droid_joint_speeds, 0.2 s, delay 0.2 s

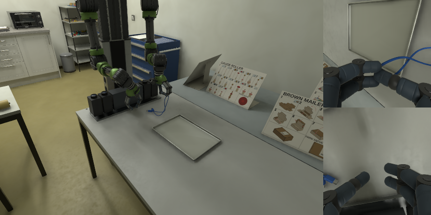R joints -5 3 94 40 -93 98, 484 -116 843, 0 0 -100, 0 -100 0, 22, tips 0 -20 145, 12 19 147, -12 18 147. L joints -20 9 99 0 -107 31, 577 85 915, 64 11 -76, -75 -14 -65, 0, tips 0 4 130, 12 -3 131, -12 -3 131. Torso joints 689. Base. Camera 1477 -537 1479, -72 46 -51, 53 85 3

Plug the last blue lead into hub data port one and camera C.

[-0.28, -0.03, -0.08, -0.03, 0.20, 0.09, 0.83, 0.000, 0.000, 0.000, 0.000, 0.000, 0.000, 0.000, 0.000, 0.000, 0.15, 0.60, -1.37, 0.05, 0.48, -0.19, 1.00, 0.000, 0.000, 0.000, 0.000, 0.000, 0.000, 0.000, 0.000, 0.000, 0.000, 0.000, 0.000, 0.00]
